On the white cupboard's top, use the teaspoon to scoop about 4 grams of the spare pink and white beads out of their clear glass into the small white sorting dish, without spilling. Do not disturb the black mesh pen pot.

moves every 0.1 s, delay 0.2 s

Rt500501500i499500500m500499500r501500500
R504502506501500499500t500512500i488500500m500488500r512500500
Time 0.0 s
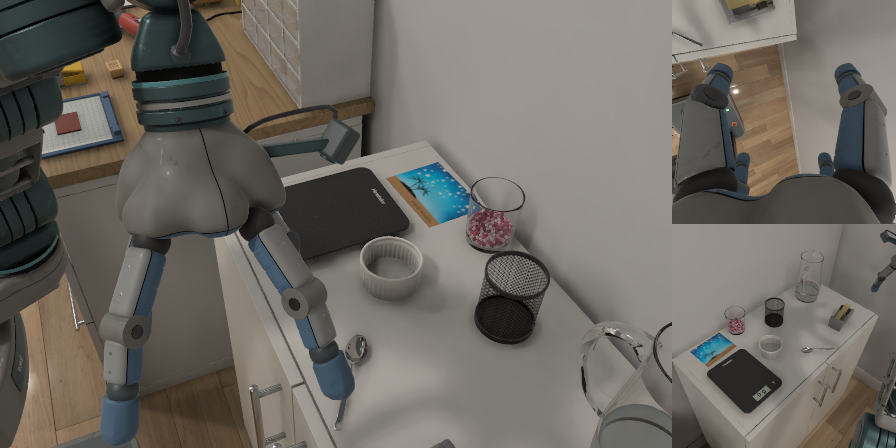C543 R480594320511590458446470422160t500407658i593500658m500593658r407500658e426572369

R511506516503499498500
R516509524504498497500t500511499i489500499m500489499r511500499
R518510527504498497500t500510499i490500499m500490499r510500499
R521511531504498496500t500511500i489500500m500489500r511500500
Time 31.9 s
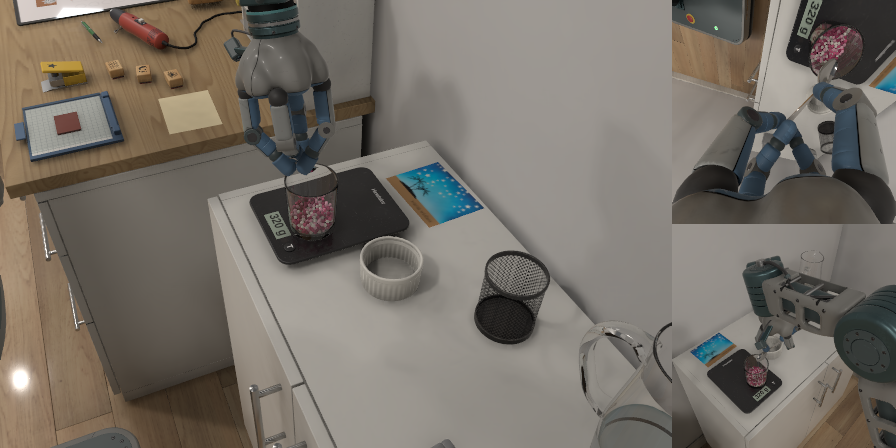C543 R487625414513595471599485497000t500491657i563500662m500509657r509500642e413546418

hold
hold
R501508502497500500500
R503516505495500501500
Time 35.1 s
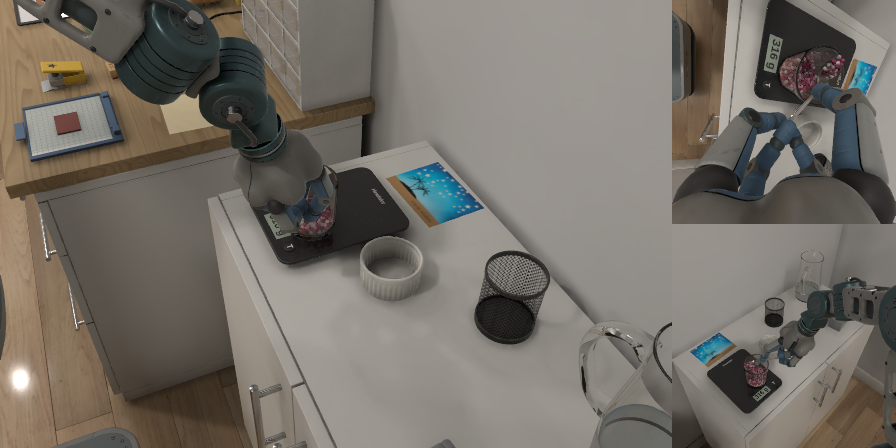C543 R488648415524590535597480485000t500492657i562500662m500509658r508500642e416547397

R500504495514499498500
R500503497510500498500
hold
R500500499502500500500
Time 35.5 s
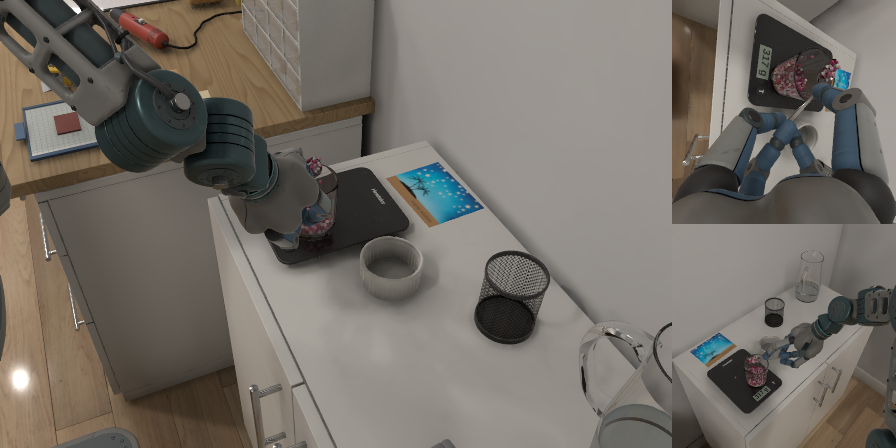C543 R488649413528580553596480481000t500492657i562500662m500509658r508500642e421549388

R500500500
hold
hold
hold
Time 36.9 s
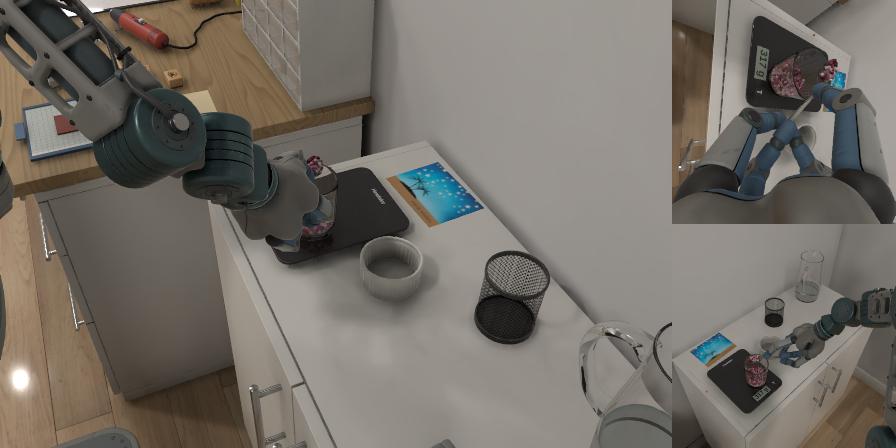C543 R489649412528580553596480481000t500492657i562500662m500509658r508500642e421551387

R518499484500503497500
R522500481499504497500
R522500479499504497500
R522502478499504497500
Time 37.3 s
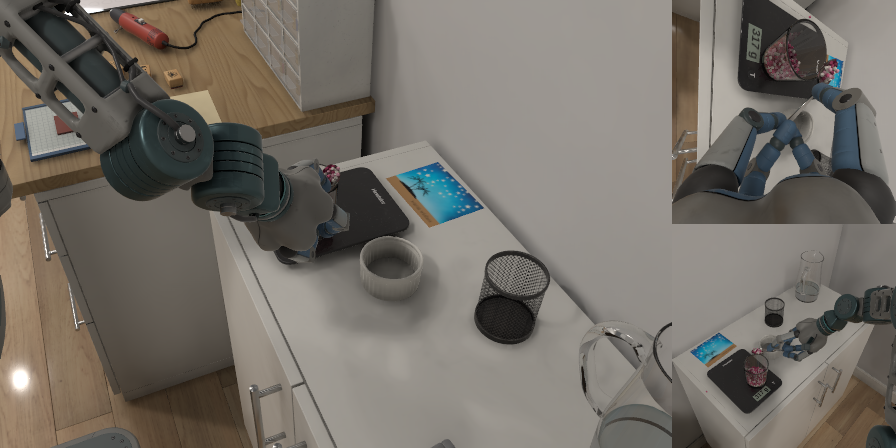C543 R497649405534579551594475476000t500492657i562500662m500509658r508500642e424552384

R524503477498504498500
R524505476497504499500
R522508476496504500500
R520510477495504501500
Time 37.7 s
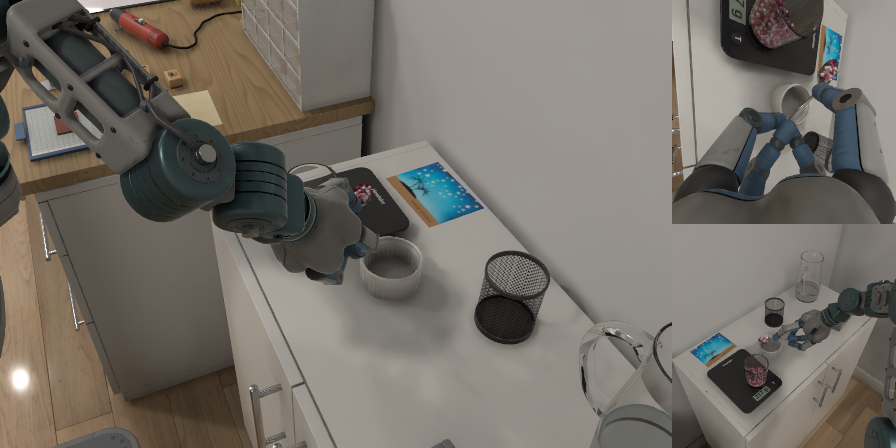C543 R506650397538580547592473473000t500492657i562500662m500509658r508500642e430555380

R516511482493503501500
R511511488491502502500
R506512494489501503500
R503512498487501504500
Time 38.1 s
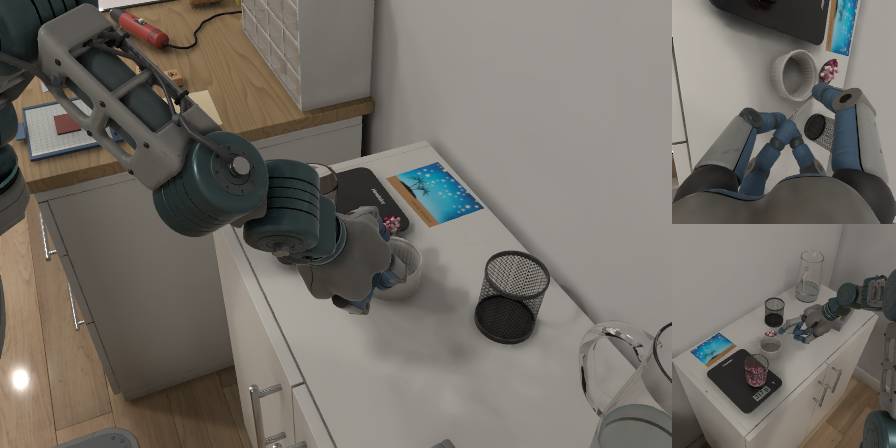C543 R513655388537585536592472472000t500492657i562500662m500509658r508500642e435558379

R501511501486500505500
R500508503485500505500
R501502505484500505500
R503495508483500505500
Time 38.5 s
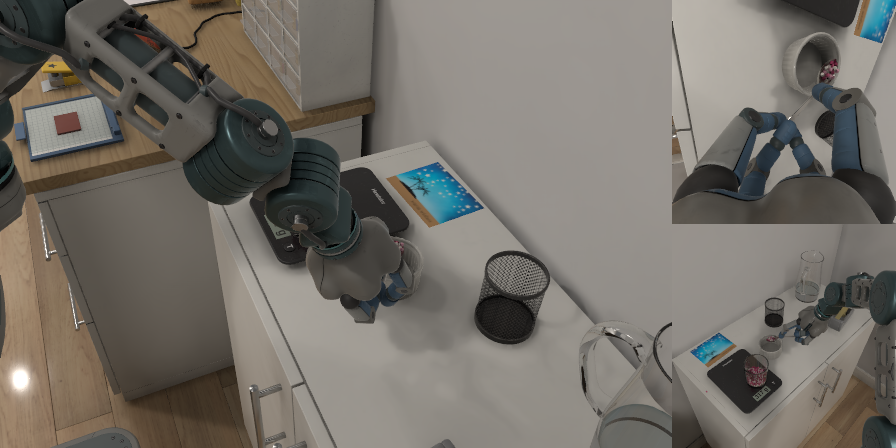C543 R513660388531593518594473477000t500492657i562500662m500509658r508500642e436558386

R503491509483500505500
R503491509483500506500
R502491509482501506500
R503491509482500505500
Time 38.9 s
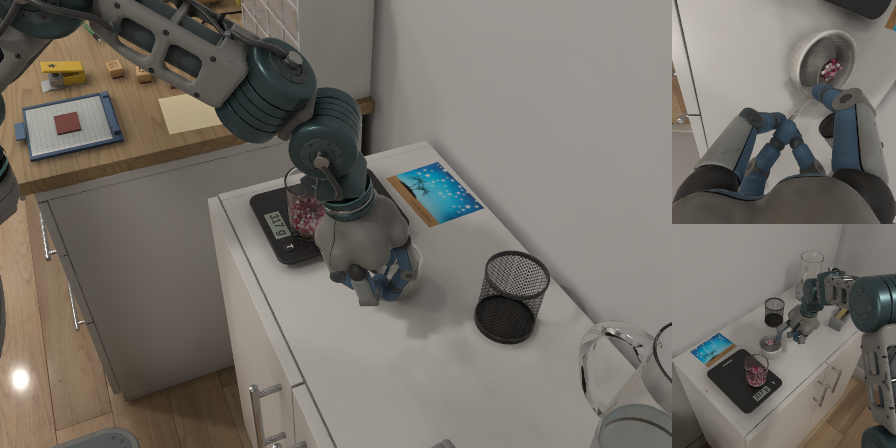C543 R514657390525597499595475483000t500492657i562500662m500509658r508500642e436558398

R503491510483500505500
R503491509484500505500
R502493508485500505500
R502494507486500505500
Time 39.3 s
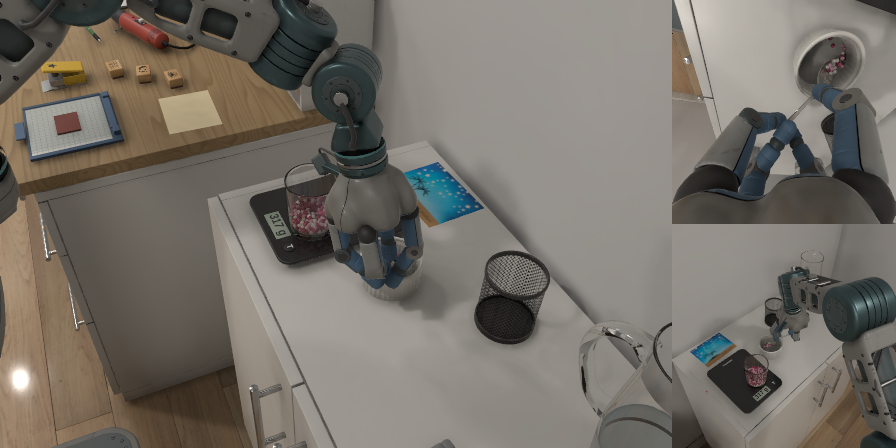C543 R516653394517595473597480489000t500492657i562500662m500509658r508500642e439561409

R502495505488501504500
R502496504491501503500
R501497503493500502500
R500497503494500501500
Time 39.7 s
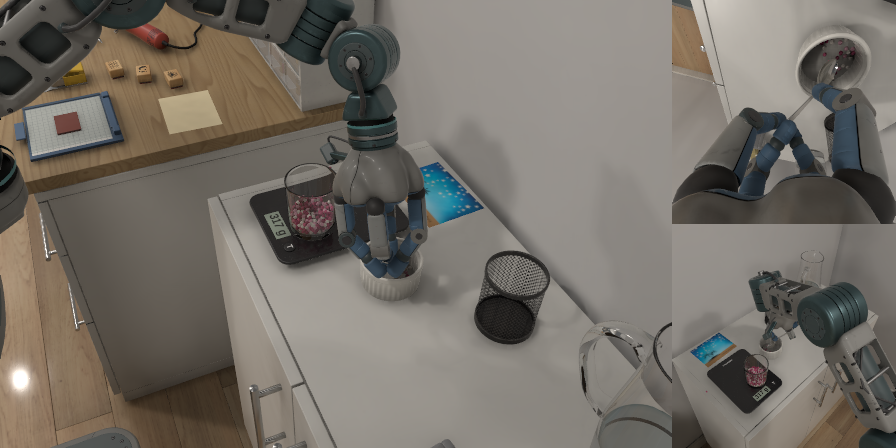C543 R516651395512591460598483491000t500492657i562500662m500509658r508500642e445566416

R500498502496500501500
hold
hold
hold
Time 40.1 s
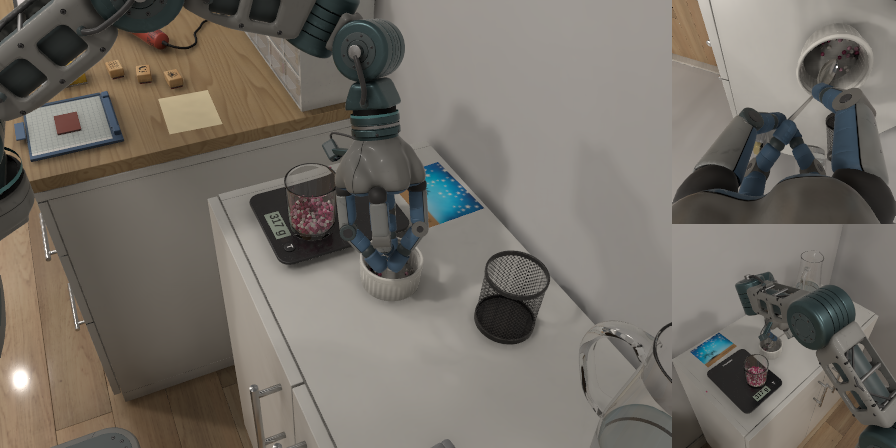C543 R516650396511589455598484492000t500492657i562500662m500509658r508500642e447568418

hold
hold
R499492497503501500500
R496481495505502500500e491489492
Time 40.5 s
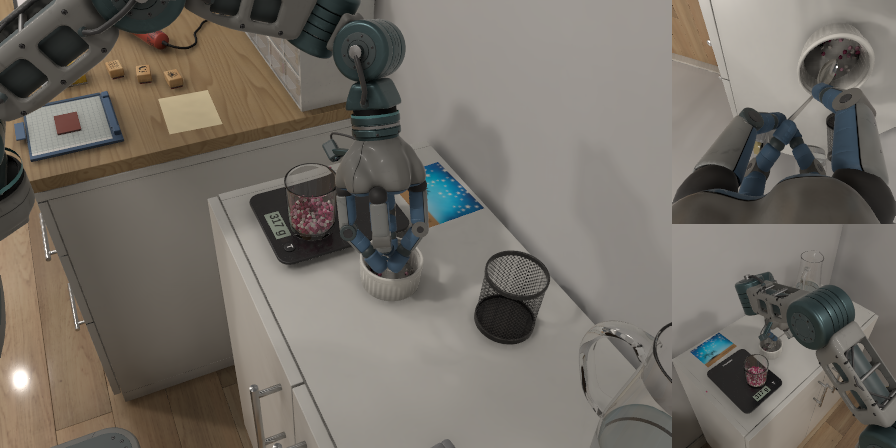C543 R516650396511589455598484492000t500492657i562500662m500509658r508500642e447568419

R491469495507502499500e483481490
R485461500508502499500e476474490
R478458507508501499500e470472494
R472461513506499499500
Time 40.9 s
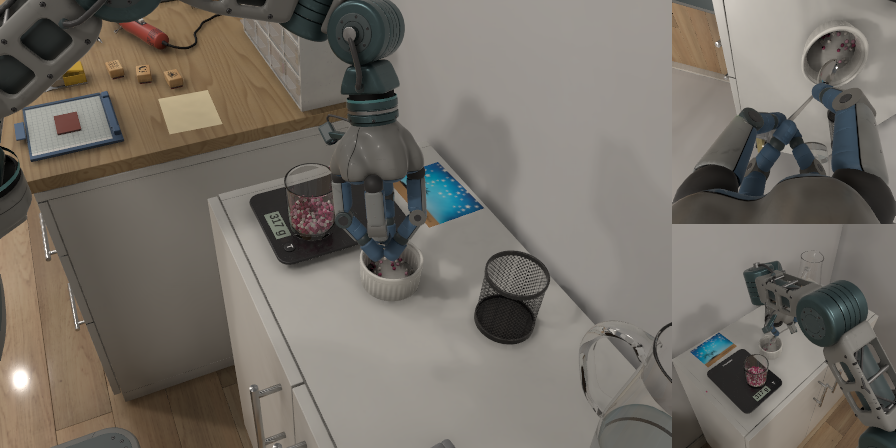C543 R513639395511592463598484488000t500492657i562500662m500509658r508500642e440561415

R467471523504497499500
R465481529503495500500
R465491532501493500500
R467498531500493500500
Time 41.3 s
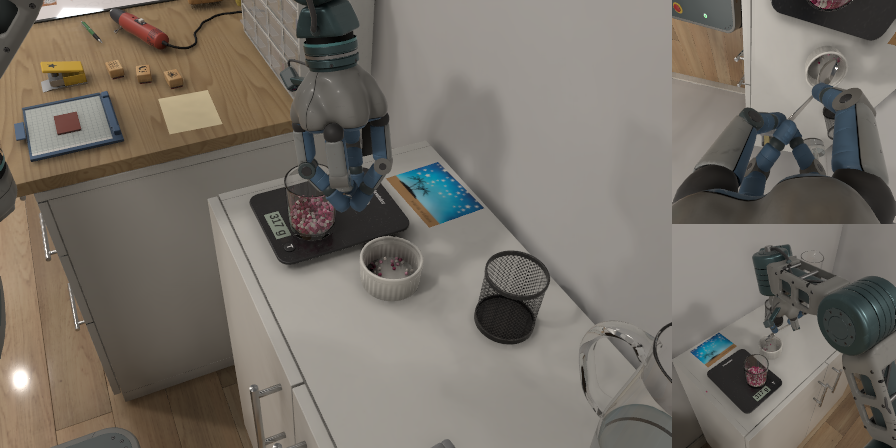C543 R500626404514595470598483491000t500492657i562500662m500509658r508500642e424551416

R474509528497494501500
R484518522493496502500
R494525517490498503500
R500526513488500503500
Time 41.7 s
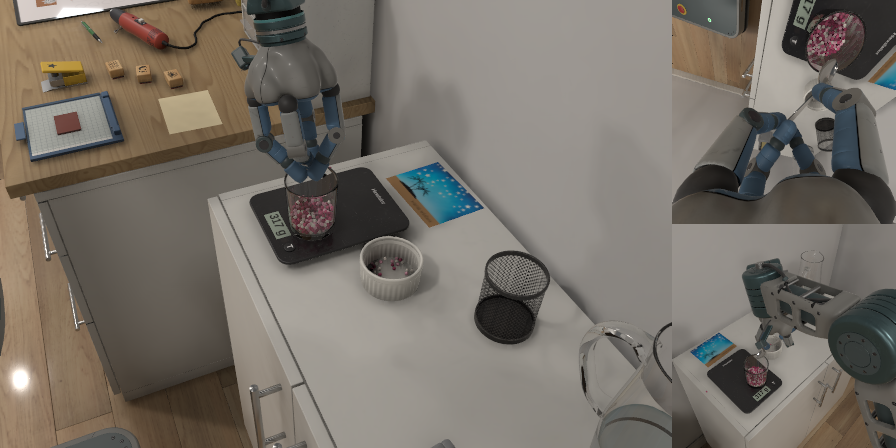C543 R489631416515593466599484501000t500492657i562500662m500509658r508500642e415549421

R502523510488500503500
R502520510489500502500
R501517510492500501500
R501514510495500501500
